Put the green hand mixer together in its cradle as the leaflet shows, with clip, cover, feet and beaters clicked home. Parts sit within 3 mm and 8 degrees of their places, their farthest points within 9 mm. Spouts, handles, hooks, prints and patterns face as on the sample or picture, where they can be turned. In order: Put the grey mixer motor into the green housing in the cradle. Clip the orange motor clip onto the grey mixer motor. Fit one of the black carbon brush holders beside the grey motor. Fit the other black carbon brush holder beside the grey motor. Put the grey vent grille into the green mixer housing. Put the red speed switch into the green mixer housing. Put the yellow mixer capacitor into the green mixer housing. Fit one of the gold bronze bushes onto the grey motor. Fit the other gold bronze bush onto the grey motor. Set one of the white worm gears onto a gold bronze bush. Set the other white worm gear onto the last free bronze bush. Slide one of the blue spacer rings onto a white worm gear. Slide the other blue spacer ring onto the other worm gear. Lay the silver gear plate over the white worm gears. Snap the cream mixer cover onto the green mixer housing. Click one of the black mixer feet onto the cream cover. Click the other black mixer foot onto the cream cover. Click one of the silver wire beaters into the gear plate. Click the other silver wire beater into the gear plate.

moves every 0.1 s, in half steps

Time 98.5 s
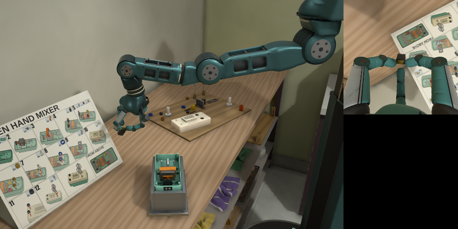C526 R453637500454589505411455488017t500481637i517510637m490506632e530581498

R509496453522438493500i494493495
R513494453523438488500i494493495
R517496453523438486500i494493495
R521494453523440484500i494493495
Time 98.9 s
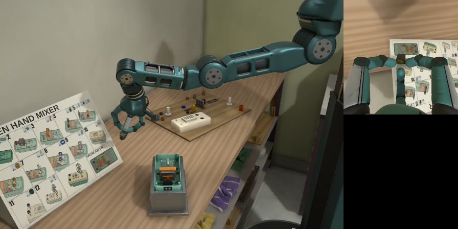C526 R456636492459591500422465449017t500481637i517510637m490506632e531581490

R525496450521440483500i495493495
R529494448521440481500i495493495
R531494448521438479500i495493495
R533496446519438479500i495493495
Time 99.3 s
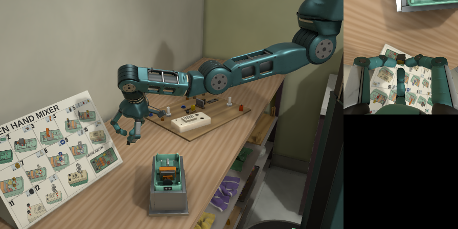C526 R462635480473596500453487413017t500481637i517510637m490506632e533583481

R534496442517438481500i495493495
R538496437515438483500i495492495
R544498435515436483500i495492495
R548498435513436483500i495492495
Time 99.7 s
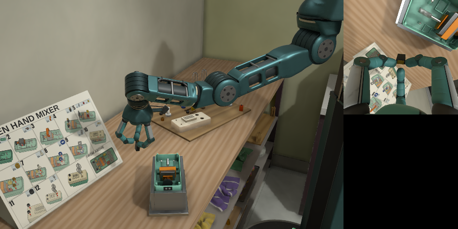C526 R470634467486599502496501400017t500481637i517510637m490506632e538590472

R552500435511436485500i495492495
R556502438507436488500i495492495
R560506440505434488500i495492495
R563508444505432490500i495492495
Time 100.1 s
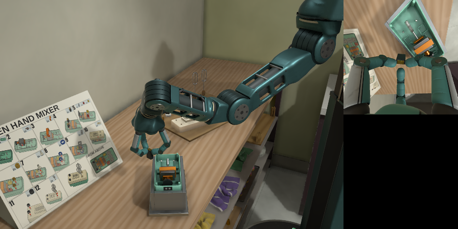C526 R482635454494600503542506409017t500481637i517510637m490506632e547602466

R563508446505432492500i495492495
R565508452506434496500i495492495
R563506458506436498500i495492495
R558508468506442500500i495492495
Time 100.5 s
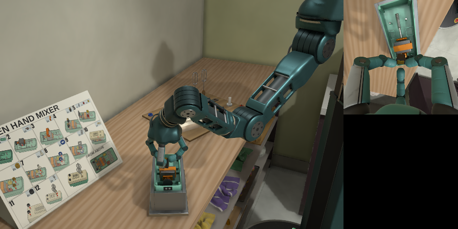C526 R495636444495600506579507439017t500481637i517510637m490506632e558615462

R547510479506454500500i495492495
R527522490504474500500i495492495
R508528495i495492495
R500522500i495492495
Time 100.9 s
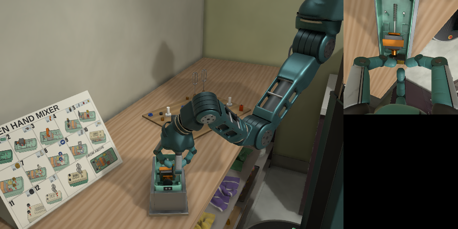C526 R502640441494600508590509458017t500481637i517510637m490506632e564621463

R498508500498500500500i495492495
Ri495492495
Ri495492495
Ri495492495
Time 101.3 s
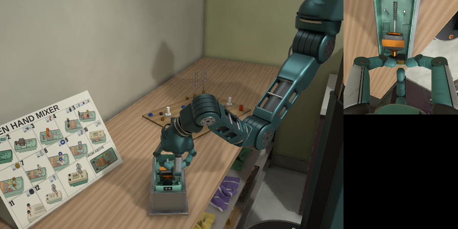C526 R501641441494600507590509458017t500481637i517510637m490506632e564622464

R500506500i495492495
R500514500498498498500i495492495
R502522500i495492495
R500522500i495492495
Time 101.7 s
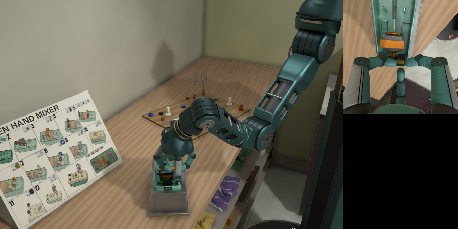C526 R502645441495600506591507459017t500481637i517510637m490506632e565623464

R500522500i495492495
R500522500i495492495
R500522500i495492495
R500520500i495492495
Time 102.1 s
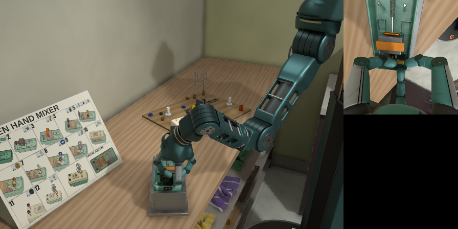C526 R501649441495600506591507459017t500481637i517510637m490506632e566625465

R500512500500500502500i495492495
Ri496492496
Ri496492496
Ri496492496
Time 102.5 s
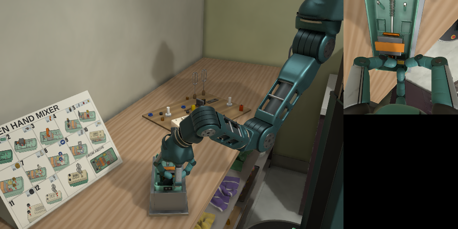C526 R501650441494600506591508459017t500480636i517510637m490506632e567625466

Rt500504498i496495497
Rt500501499i499498499
Rt500499500i501500500
Rt500498500i501501500m499501500
Rt500498500i502501500m498501500
Rt500497500i503502500m497502500
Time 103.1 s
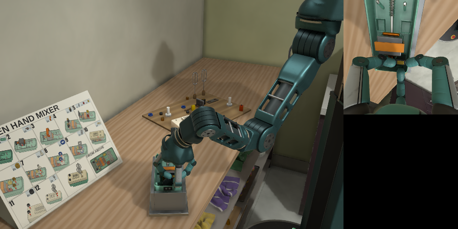C526 R502650441494600506591508459020t500478636i518511637m489506632e567625466

Rt500497500m497502500
hold
hold
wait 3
R500492500
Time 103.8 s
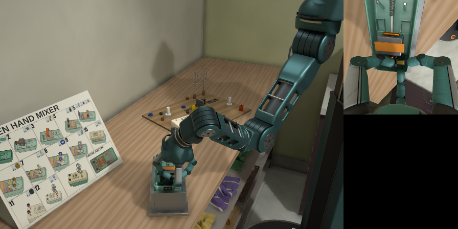C526 R502650441494600506591508459026t500476636i521512637m487508632e567625466

R500486502500498498500
R498484504498490496500m496502502
R499488508496482494500t500501500m495503503
R499494510496474494500m495503503
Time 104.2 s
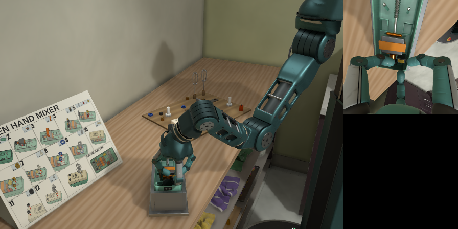C526 R501647442496600504594505467028t500476636i521512637m483510634e566625467

R499496512496472494500i499500500m496502502
R499498510496476494500
R499498508496480496500
hold
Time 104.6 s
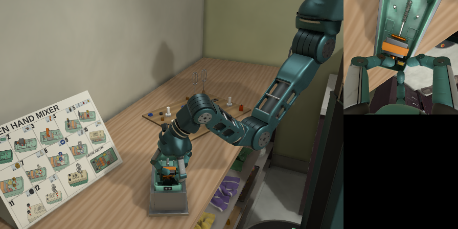C526 R501647444499600501599501483029t500477636i520512636m481511636e565626470

R500500502498496498500m499500501
R500500500
Rt500505500i496497500m504498501
hold
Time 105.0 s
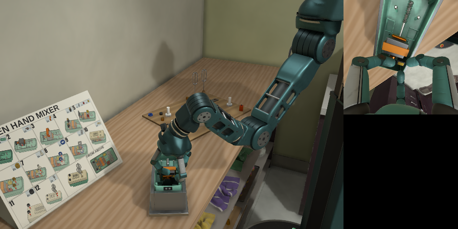C526 R501647444500600500599500484028t500478636i519511637m481511637e565626471

Rt500505500i496497500m505497500
Rt500504500i496497500m505497500
Rt500503500i496497500m505497500
Rt500503500i496497500m505497500
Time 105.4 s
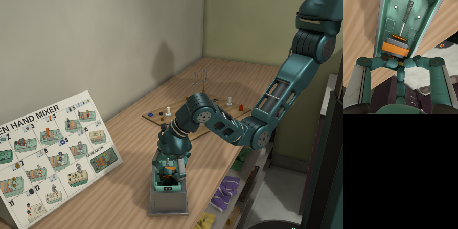C526 R501647444500600500599500484015t500484636i514508637m487508637e565626470

Rt500504500i495497500m505497500
Rt500504500i495497500m505497500
Rt500504500i495497500m505497500
Rt500505500i495497500m505497499
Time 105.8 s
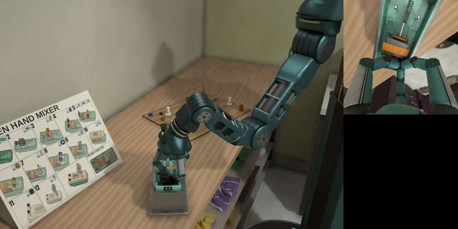C526 R501647444500600500599500484002t500489636i508505637m493504637e565626470

Rt500505500i495497500
Rt500505500
R500504500t500501499i497498498
R500510500t500503498i495497496m506497496
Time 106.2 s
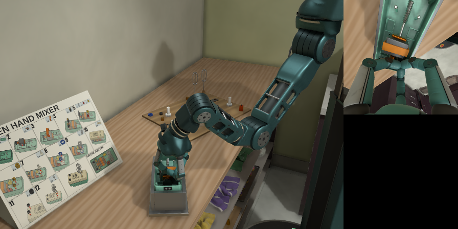C526 R501647444500600500599500484000t500491637i507504638m493504638e565626471

R500516500
R500520500
R500518500
hold
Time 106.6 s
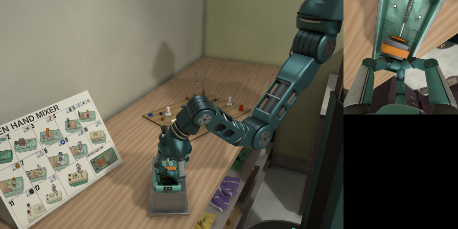C526 R501649444499600500599501484000t500492636i507504637m494504637e565627471

hold
R500508500
R500502500t500502499
R500498500i496498497m504497497
R500492500
